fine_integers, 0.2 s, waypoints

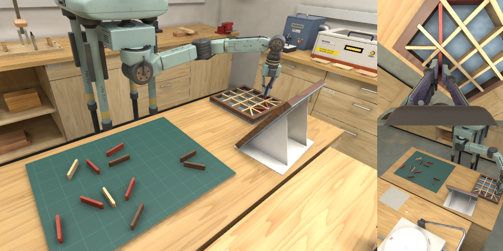R 543 561 62, 0 0 -100, -69 -73 0, 7. Base. Camera 1146 -441 548, -65 53 -55, 61 79 4
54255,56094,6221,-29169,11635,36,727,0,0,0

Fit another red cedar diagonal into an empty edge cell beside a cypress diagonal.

54255,56094,5221,-29150,11657,32,0,-45,-26,1
